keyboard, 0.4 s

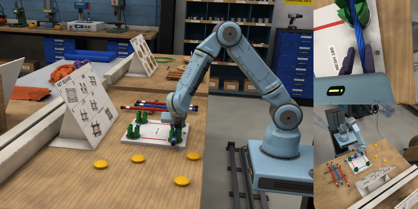R 122 577 1451, 11 79 60, 99 -1 -17, 26. Camera 616, 1 31 95, 100 -4 0

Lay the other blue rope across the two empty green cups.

> d6 r17 w1 z6
